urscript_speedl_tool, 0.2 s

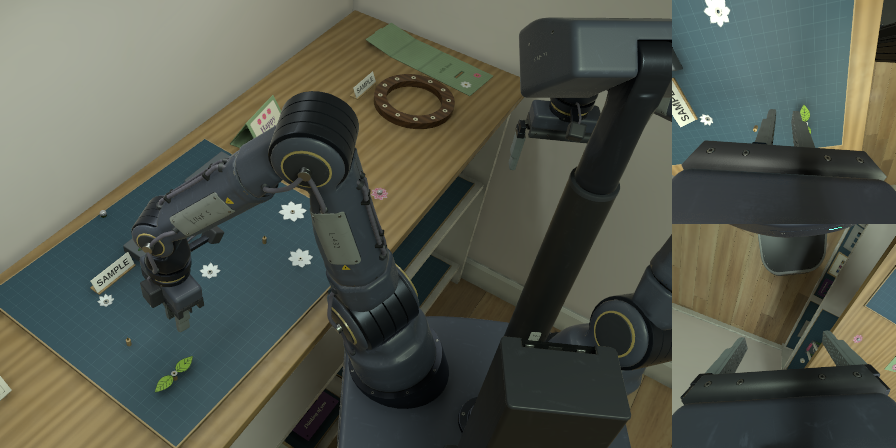R 426 820 936, 0 100 0, -100 0 8, 110. L -200 989 700, 0 100 0, 64 0 -77, 22. Base. Camera 1930, 5 73 68, 100 -6 0

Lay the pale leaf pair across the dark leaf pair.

speedl(in_tool([0.000, 0.000, 0.000, 0.00, 0.00, 0.00]), a=5) # right
rq_move(0) # right
speedl(in_tool([-0.057, 0.061, 0.012, 0.01, 0.01, -0.85]), a=5) # left
rq_move(203) # left
set_base([0.000, 0.000, 0.00])
